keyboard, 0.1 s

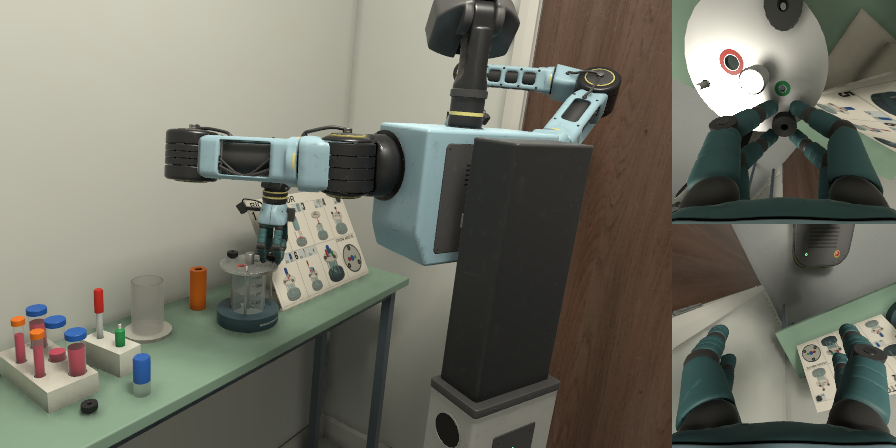R 336 136 1355, 0 100 0, -86 0 -51, 112, tips 19 -66 131, 19 66 131, -19 66 131, -19 -66 131. L -126 384 1164, 0 100 0, 10 0 99, 11, tips 19 13 131, 19 -14 131, -19 -14 131, -19 14 131. Base. Camera 546, 2 24 97, 100 -8 0

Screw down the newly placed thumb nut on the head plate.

L> q12
